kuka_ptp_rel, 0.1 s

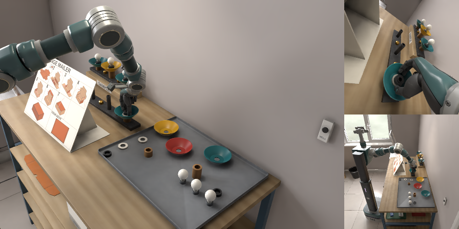R joints 24 115 -86 91 23 25 72, 250 -620 74, 0 1 -100, 100 -3 0, 39, tips 15 20 124, 24 74 125, 7 74 125, -10 40 64, -21 39 58. Torso joints 787. Base. Camera -910 -245 787, 76 -40 -52, -44 -90 3

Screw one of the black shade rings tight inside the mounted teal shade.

PTP_REL {A1 -1.13, A2 -1.26, A3 1.13, A4 -3.16, A5 -3.36, A6 5.42, A7 -2.10}
GRIP(38.8)
SET_ring({ring_x 0.0, ring_y -0.4, ring_z 1.0})
